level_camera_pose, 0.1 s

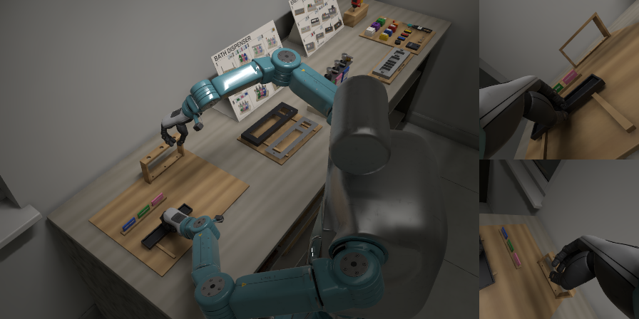R -201 897 952, 0 100 0, -98 0 21, 8, tips 16 37 122, 23 61 124, 6 59 123. L -219 1107 766, -29 93 22, 74 36 -56, 1, tips 15 -38 124, 24 -53 126, 6 -55 125. Base. Camera 1139, 0 72 70, 100 -1 0
R450724488500600500402500521008t500500500i500500500m500500500 L445777441471593522574536444001t500500500i500500500m500500500 B500500500

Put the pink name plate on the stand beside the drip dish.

R449725487500600500402500522016t499494502i500502502m500504502 L446775441471593521575536445000t502486496i499508497m500505498
